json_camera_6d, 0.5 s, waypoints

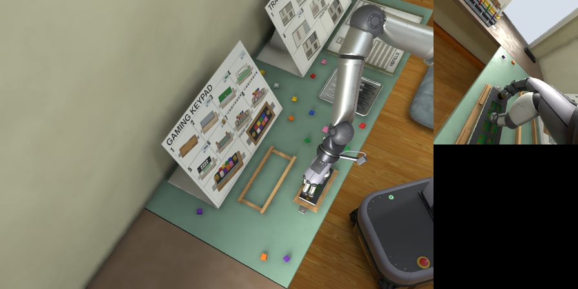R 291 126 1374, 10 52 85, -72 63 -31, 40, tips 12 13 104, 20 65 105, 5 66 105, -8 34 55. Base. Camera 1312, -10 -52 -85
{"arm": {"position": [0.291, 0.126, 1.374], "rotation": [0.692, 0.577, -0.434, -0.715, 0.628, -0.306], "gripper": 0.040, "thumb": [0.012, 0.013, 0.104], "index": [0.020, 0.065, 0.105], "middle": [0.005, 0.066, 0.105], "ring": [-0.008, 0.034, 0.055]}, "base": [0.000, 0.000, 0.000]}

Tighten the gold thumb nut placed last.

{"arm": {"position": [0.297, 0.156, 1.365], "rotation": [-0.434, 0.790, -0.434, -0.895, -0.323, 0.306], "gripper": 0.040, "thumb": [0.012, 0.013, 0.104], "index": [0.020, 0.066, 0.106], "middle": [0.005, 0.066, 0.105], "ring": [-0.008, 0.034, 0.055]}, "base": [0.000, 0.000, 0.000]}
